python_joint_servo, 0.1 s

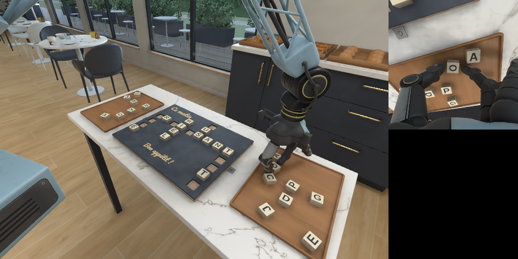R joints 29 51 -22 96 27 38 -27, 569 -494 37, 0 -1 -100, 79 -61 0, 37, tips 0 -32 176, 30 125 157, 0 29 178, -30 122 159. Torso joints 547. Camera 58 -404 485, 76 29 -58, 36 -93 1
arm.servo_j([0.501, 0.890, -0.378, 1.667, 0.466, 0.671, -0.463])
arm.gripper.move(0.037)
arm.move_thumb(0.000, -0.032, 0.176)
arm.move_index(0.030, 0.125, 0.157)
arm.move_middle(0.000, 0.029, 0.178)
arm.move_ring(-0.030, 0.122, 0.159)
torso.move(0.547)

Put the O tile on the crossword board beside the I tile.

arm.servo_j([0.504, 0.896, -0.374, 1.666, 0.468, 0.663, -0.465])
arm.gripper.move(0.028)
arm.move_thumb(0.000, -0.027, 0.176)
arm.move_middle(0.000, 0.024, 0.178)
arm.move_ring(-0.030, 0.125, 0.157)
